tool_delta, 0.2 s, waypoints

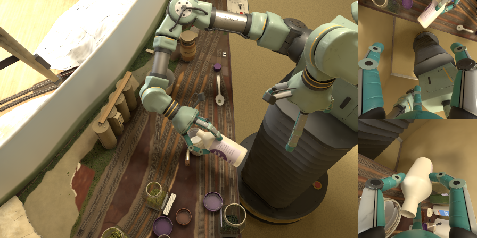R 80 938 428, 80 38 -47, -28 -47 -84, 58, tips 0 -36 146, 31 17 146, -35 20 146. L 253 673 367, 0 100 0, -69 0 73, 142, tips 0 82 147, 71 -41 147, -71 -41 147. Camera 2031, -3 88 48, 100 3 0

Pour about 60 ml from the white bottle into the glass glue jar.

R502500499499502500485t500527490i470483485m535481484 L500500500500500500500
